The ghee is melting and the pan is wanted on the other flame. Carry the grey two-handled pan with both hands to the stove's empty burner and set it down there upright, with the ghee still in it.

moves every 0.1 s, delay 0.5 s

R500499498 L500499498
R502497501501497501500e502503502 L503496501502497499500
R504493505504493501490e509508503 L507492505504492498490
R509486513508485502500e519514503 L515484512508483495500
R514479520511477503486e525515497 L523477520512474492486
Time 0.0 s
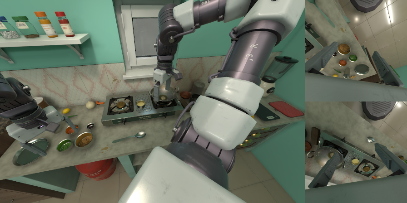C542 R512586357500600500444500417104e562492324 L408600300500600500444500417104e421499240

R519474528515470502500 L531470527516466488500
R522472532518466501488 L536467531517462484488
R524470535521464499500 L539465534516460480500
R526470536522463497488 L540466536515460476488
R527472537523465494500 L541467537514462474500
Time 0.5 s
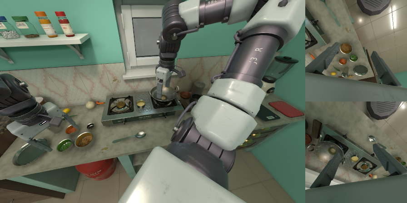C543 R515582361497600507456505410093e567494324 L412596304504600507458508410093e419499238

R527473538523466492487e526518487 L542468537514463471487
R527474538524467490500e526524491 L543470537512465468500
R528475538525467489487 L543471537511467465487
R529476538526469487500 L544473537510470463500
R529477538527470485488 L544474537509472462487
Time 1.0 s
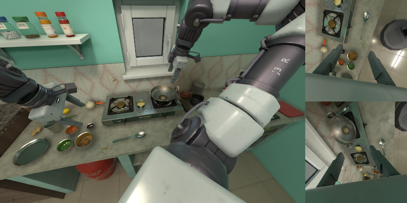C542 R526569378486593533512535407070e581499315 L430580321518590540527535410070e409501230

R529478540528472483500 L544476537508475459500e497534525
R528480540529474482495 L543477537507478458500
R527484542529476480500 L543480538507481456500
R525488542529478479500 L542484538506483455500
R521494540528481480500 L538490536505487457500
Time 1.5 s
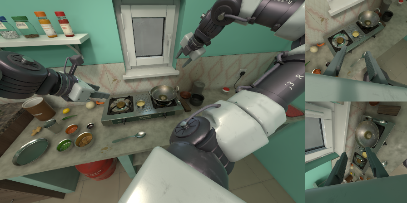C542 R539557398476578558563558448050e593509309 L451566340531565569585514449050e402512232

R514500536525484481500 L531495533505491462500
R506504527520488485500 L523500525504494471500
R501505517514492489500 L514503517503496479500
R498503507508496494500 L507502508502498488500
L502501501
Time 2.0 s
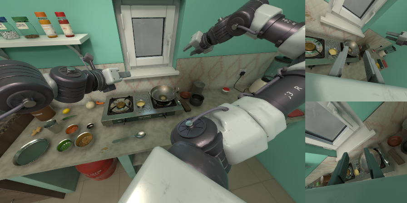C542 R552550418468555578590542507042e600520307 L471556359539530587585452479043e402532246

hold
hold
hold
hold
R500500499501500500500
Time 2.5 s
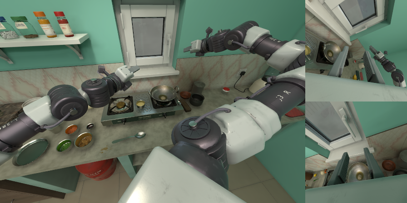C543 R555552429465541584594519530042e602528309 L480557369540511591562423482043e408554256

R500499497 L501499497
hold
R501497497 L501498497
hold
hold
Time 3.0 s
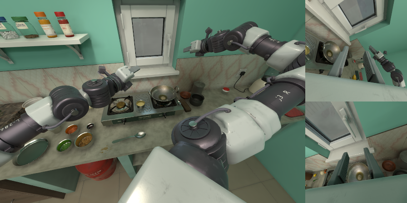C543 R554552429465541584594519529042e602529309 L480557369540511591562423482043e408555256

hold
R500499498
R500502498e499503502 L500502498e501501501
R500506498e499507502 L500506498e501505501
R501511498e499513502 L500512498e502512501
R501516498e499518503 L501516498e502518502
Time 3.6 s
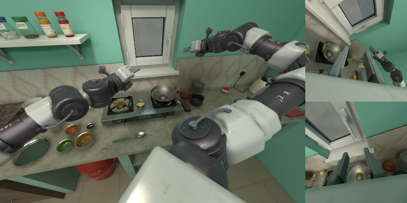C543 R555552429465540585594519530042e602529309 L480557369540511591562423482043e408555256

R500521498e499522503 L501521498e502522502
R500525498e500525503 L501525498e502525501
R500525498e500525503 L500525498e501525501
R500522498e499523503 L500522498e502523501
R500521498e499523503 L500521498e502523501
R500520498e499523503 L500521498e502522502
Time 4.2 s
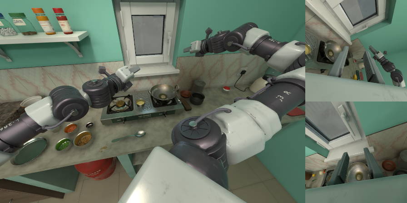C543 R555552429465540585594519530042e602529309 L480557369540511591562423482043e408554256

R500519498e499522503 L500520498e502521502
R500520498e499521503 L500519499e502521502
R500519498e499520502 L500519498e502520502
R501520498e499522503 L501520498e502521502
R501519498e499522503 L501520498e502521502
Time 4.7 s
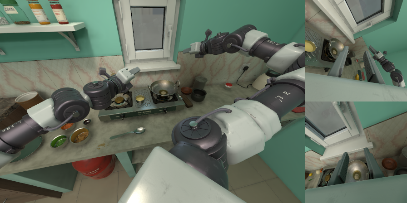C543 R555554429465540585594519530042e603530309 L480559369540511591562423482043e408555256

R500518498e499521503 L500518499e502521502
R500518499e498520503 L500518499e502520502
R500520498e498522503 L500520498e502522501
R500523498e499525502 L501524498e502525501
R500524498e499526503 L501524498e502525501
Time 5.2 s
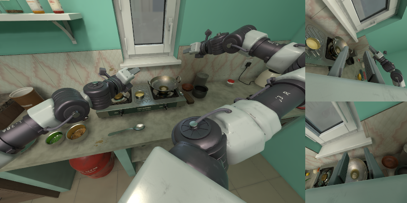C543 R554554429465540585594519530042e603530309 L480559369540511591562423482043e408555256

R501523499e499526503 L501523498e502525501
R501523499e499526503 L500523498e501525501
R500522498e499525503 L500523499e501524501
R500523498e499524502 L500523499e502524501
R500522498e499524502 L500522498e502524501
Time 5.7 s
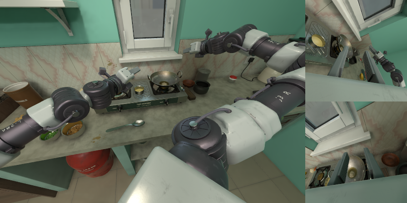C543 R554553429465540585594519530042e603529309 L480558369540511591562423482043e408555256

R501523498e499525503 L500523498e501525501
R500522498e499525503 L500522498e501524501
R500519499e499523503 L501519499e502521502
R500514499e498519503 L501514499e502517502
R500508498e498513502 L500509498e502511501
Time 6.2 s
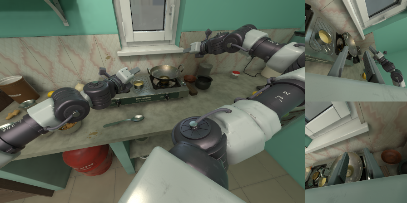C543 R554553429465540585594519530042e603529309 L480558369540511591562423482043e408555257

R501503498 L500504498
hold
hold
R500500499
hold
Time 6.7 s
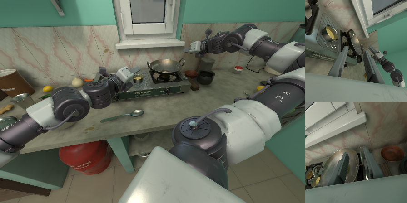C543 R554552429465540585594519530042e602529309 L480557369540511591562423482043e409554257

hold
R498506503
R496513507
R493522513
R492526515
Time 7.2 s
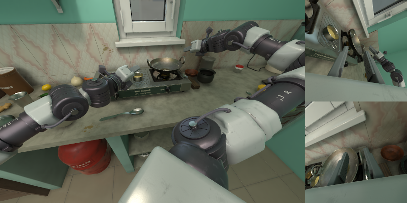C543 R555551429465540585594519530042e602528309 L480556369540511591562423482043e408553257

R493526515
R495523512
R496517508
R497511505
R499504502
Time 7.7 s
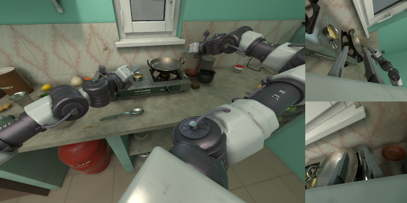C543 R553556432465540585594519530042e602531313 L480556369540511591562423482043e409553257

R500501500
hold
R500499498500499500460
R500499498500499500460
R500498499500500500460
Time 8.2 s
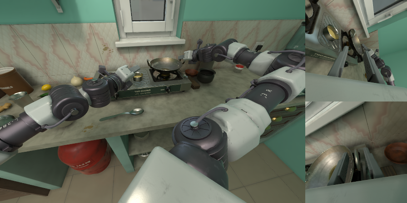C543 R550567438465540585594519530042e600535318 L480556369540511591562423482043e408553256

R500498499
hold
hold
hold
hold
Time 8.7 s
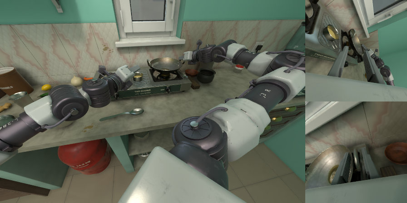C543 R550567438464540584593519530028e600536319 L480556369540511591562423482043e408553257

hold
R500499498
hold
R498498497501499499500
R495497496501498499500
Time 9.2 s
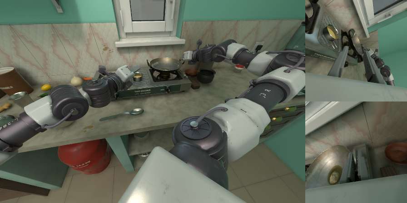C543 R550567438465540585593519530009e599536319 L480556369540511591562423482043e408553256

R491495493501496499500
R487494490501494499500
R483493487500491499500
R480495484500490499500
R478497483500489499500
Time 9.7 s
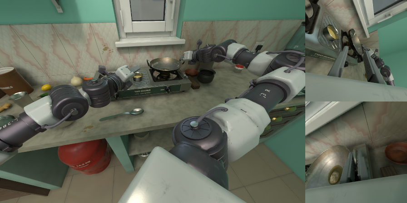C543 R550567438464540585593519530009e599536319 L480556369540511591562423482043e408553256

R478499484500489498500
R478500485500489498500
R479501485501491499500
R479501484501491499500
R479500484501491498500
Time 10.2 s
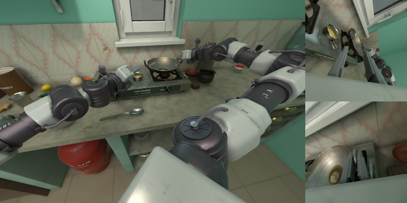C543 R543564434456539581590520539009e600535318 L480556369540511591562423482043e408554256

R479500485501491498500
R481500486501492499500e499504504
R486501489500494499500e499504504
R490501492500496499500
R495501495
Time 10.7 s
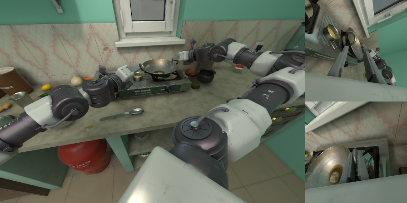C543 R533564427444539573582520553009e600535317 L480556369540511591562423482043e408554257

hold
hold
L502500505500501500487
L505501512
R500501498500499499500 L509503519
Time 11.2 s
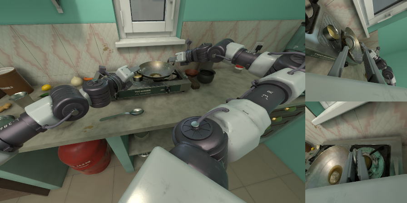C543 R526564423437539567577519561009e600536318 L480557369540511591562423482043e408554257

L511504522
L511505522501500500500
L509505519
L506504514
L505501509
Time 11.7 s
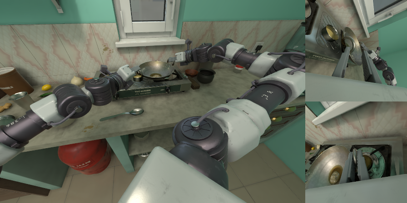C542 R525564423437539567577519561009e600536318 L481557373541511591562423482030e410554258

hold
L501499500
hold
L500499498500500501470
L500499498
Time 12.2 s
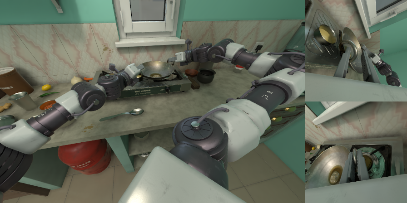C543 R525564422436539566576520562009e600536318 L486560382541510591561423481030e419556264

hold
hold
hold
hold
hold
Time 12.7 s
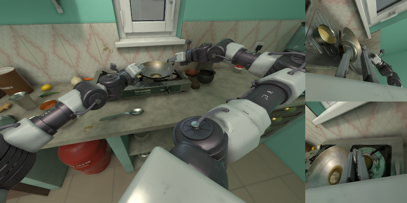C543 R525564422436539567576519562009e600536318 L486560383541511591562424481024e421556265

hold
hold
R501498499 L500497498
R501495499 L500494498
R501491499 L500490498
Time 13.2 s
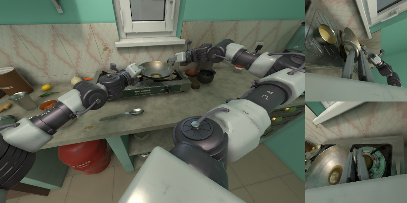C543 R525565422436539566576520562009e600536318 L486560383541511591562423482012e421555265

R501488498 L500488498
R501488498 L500487497
R501490498 L500489497
hold
L500496498
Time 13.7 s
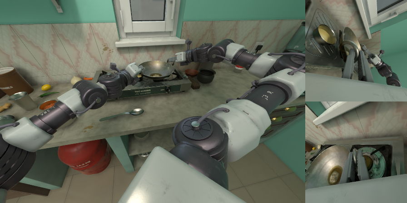C543 R525564422436539566576520562009e600536317 L486559383540511591561423482012e421555265

hold
hold
R494497499 L495495498
R487494500 L487493498
R474491502500499498500 L476490499501499501500
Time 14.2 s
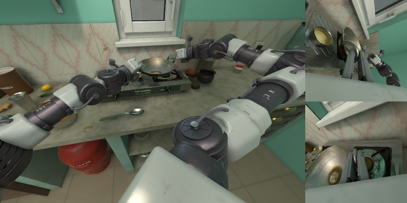C543 R525560422436539566576520562009e600535317 L486555383540511591561423482012e421552265

R464490504500498498500 L466489501
R454492505500498498500 L457491502501498501500
R449496506500498498500 L452495502502498501500
R446499506500497498500 L450497502502498501500
R446499506500497499500e469517539 L449497503502498501500
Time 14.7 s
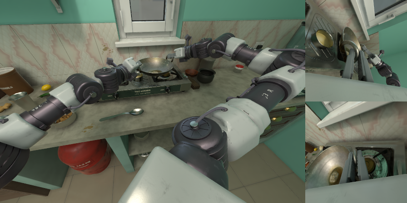C543 R522559423436539566576520562009e599534318 L483554383540511591561423482011e420552265

R446499506500497499500 L449497503501498501500
R445498506501497499500 L449498502501497502500
R445498506501497498500 L449498502501497502500
R446500506500498499500 L449499503502497502500
R448505506499498499500 L450503503501498501500
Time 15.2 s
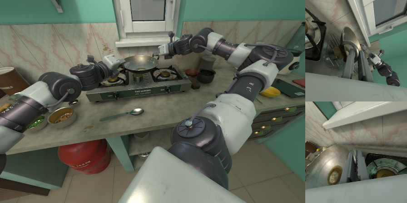C543 R498557426434539564574519565009e590535332 L461552386537511592562423484011e414551260

R449510505500498499500 L451509503501497501500
R454513504501498499500 L456514501
R461516502501498499500 L464516500502497501500
R473513501501498499500 L475513500
R483510501 L484509500
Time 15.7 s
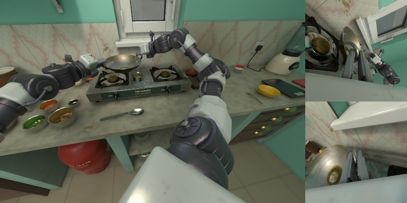C543 R471557430431540560571519568009e567554353 L436552388533511594563423487011e409550257

R493507499 L493506499
R499507498 L499507498501499501500
R501507497 L501507497
R501505497 L501505497
R501503498 L501503498
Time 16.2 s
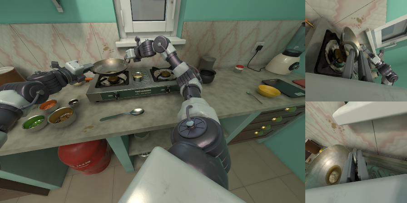C543 R452565433429539558569519570009e546567360 L417560389530510595563423488011e411554257

hold
R500503499 L500502499
hold
hold
R500499499500500500500 L500499499501500501500
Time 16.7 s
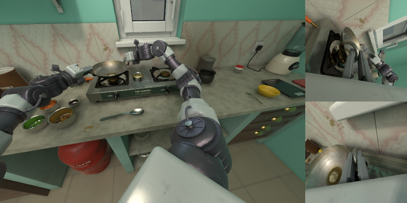C543 R450568433429538559568519571009e545569361 L416563390529510595564424488011e411556258

hold
hold
L501499498
hold
R500498498500500500500 L501498498
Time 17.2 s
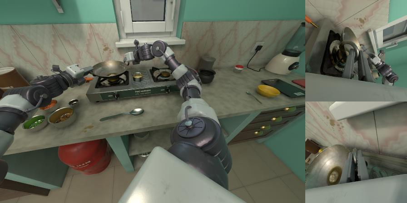C542 R450568434429539558568519571009e545569361 L416563390529510595564424488011e411556259

hold
hold
hold
R501499498501500499533 L501499498500500500518
hold
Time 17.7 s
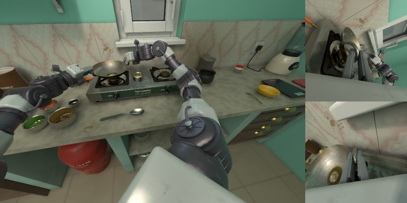C543 R450567433428538558568520571009e546569360 L416563390529509595564424488011e411556258

hold
R500498499500500500500
hold
hold
L500499497
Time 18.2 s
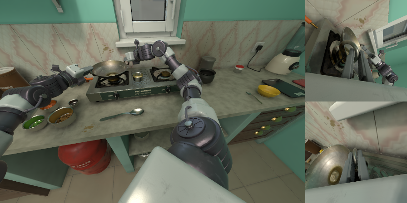C543 R450568433428538558568520571013e546569360 L416563390530509595564424488016e411556258

R504496496500500498500 L499499493
R507492493500500498505 L497500487499500500506
R512482489 L494497477
R517474484500500499532 L491492468499500500538
R521467482 L490487464
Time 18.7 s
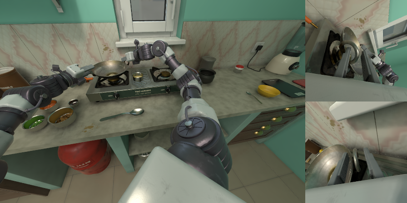C543 R450568433428538558568520571042e546569360 L416563390529510595564424488030e411556258

R522464480500500500540 L490484463500500500540
R522466480500500500538 L491483465500501500540
R521470482500500500533 L492484468500501500540
R518475485e510485498 L493485474500501500538
R512482489e509487498 L495490482500500500500
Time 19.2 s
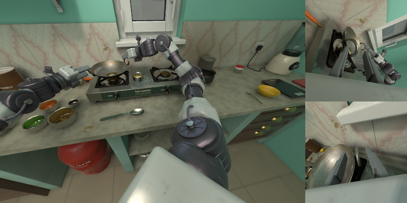C543 R456560429429540558568518571057e548565360 L413562381529511595564424489044e403556250

R507490494 L498494490
hold
hold
R500499498
hold
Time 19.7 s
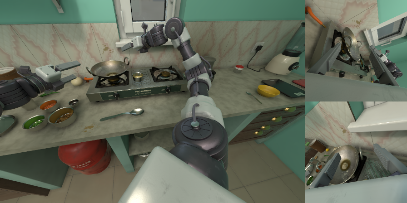C543 R465546421429540558569518570102e554558359 L409555366529511595564424489088e391554235

hold
L500498498
hold
L499498498
hold
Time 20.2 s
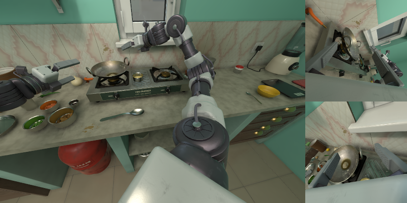C543 R466545420429540558568518571104e556556359 L408554365529511595564424489104e389554233

hold
hold
hold
hold
hold
hold
